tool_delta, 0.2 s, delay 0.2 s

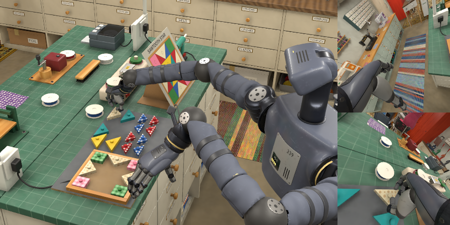R -223 1163 1762, 0 100 0, -67 0 74, 12, tips 17 28 106, 17 66 108, 6 43 74, -10 40 66, -22 39 60. L -36 893 984, 0 100 0, 94 0 35, 96, tips 15 12 123, 21 -106 124, 4 -106 125, -13 -107 122, -28 -104 102. Camera 2064, 1 56 83, 100 -1 0

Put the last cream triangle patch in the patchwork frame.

R500500522500500500493t500505500i501495500m500500500r500500500l500500500 L500500500
